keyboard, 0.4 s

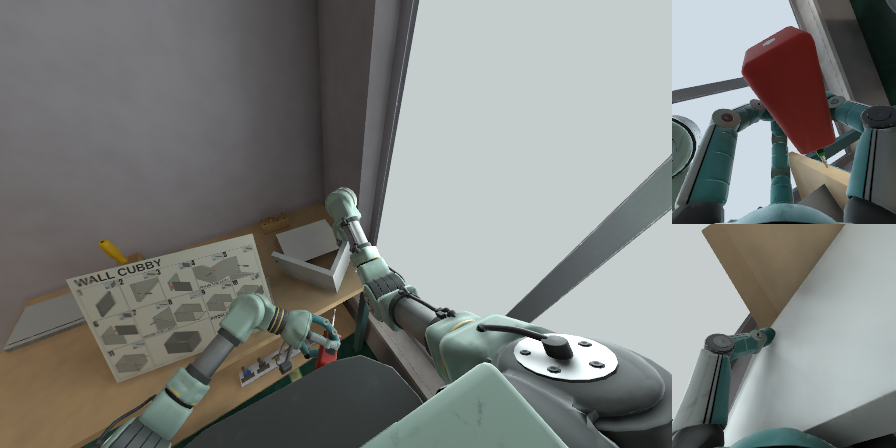R 50 607 581, 14 96 23, -95 7 31, 9, tips 0 -19 145, -1 6 144, -10 6 143. L -1 629 245, 87 49 -10, -48 78 -40, 29, tips 0 47 145, 14 -4 141, 5 -4 142. Base. Head -26 41. Camera 1506, 0 66 75, 100 0 0

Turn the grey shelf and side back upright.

R> a13 r32 s11 i14 q6 l4 z41 L> d5 f41 s9 k12 q6 j3 z6
